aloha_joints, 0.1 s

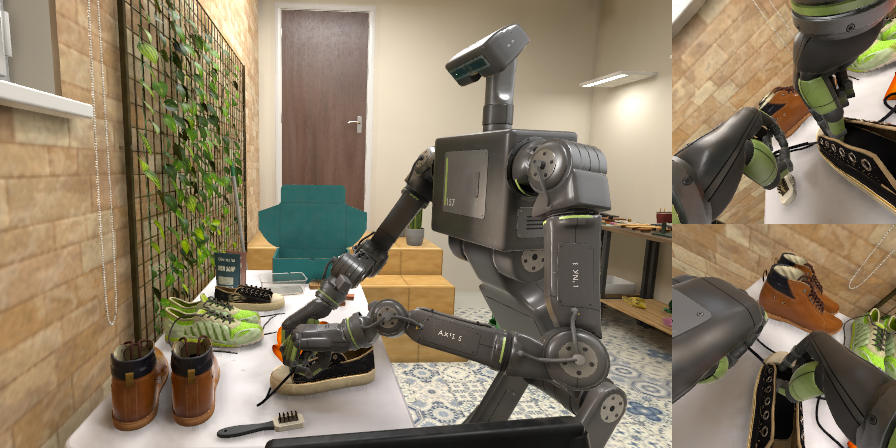R joints 30 17 -60 100 1 -77 82, 470 -6 56, 7 26 -96, 97 -24 0, 5, tips 15 32 125, 15 61 126, 6 43 74, -10 40 66, -22 39 60. L joints 8 20 -35 104 -3 -37 25, 499 62 73, 44 -16 -88, -81 35 -47, 0, tips 18 -39 107, 20 -52 109, 6 -45 63, -10 -43 56, -22 -42 51. Torso joints 452. Base. Camera 643 811 467, -29 -95 -13, -96 29 2
[0.136, 0.351, -0.611, 1.817, -0.055, -0.639, 0.444, 0.00, 0.018, -0.039, 0.107, 0.020, -0.052, 0.109, 0.006, -0.045, 0.063, -0.010, -0.043, 0.056, -0.022, -0.042, 0.051, 0.518, 0.297, -1.047, 1.743, 0.020, -1.348, 1.425, 0.05, 0.015, 0.032, 0.125, 0.015, 0.061, 0.126, 0.006, 0.043, 0.074, -0.010, 0.040, 0.066, -0.022, 0.039, 0.060, 0.452, 0.000, 0.000, 0.000]

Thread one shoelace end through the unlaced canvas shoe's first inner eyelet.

[0.132, 0.342, -0.612, 1.811, -0.064, -0.636, 0.445, 0.00, 0.018, -0.046, 0.103, 0.020, -0.045, 0.104, 0.006, -0.045, 0.063, -0.010, -0.043, 0.056, -0.021, -0.042, 0.051, 0.518, 0.297, -1.047, 1.743, 0.019, -1.347, 1.425, 0.05, 0.015, 0.033, 0.125, 0.015, 0.061, 0.126, 0.006, 0.043, 0.074, -0.010, 0.040, 0.066, -0.021, 0.039, 0.060, 0.452, 0.000, 0.000, 0.000]
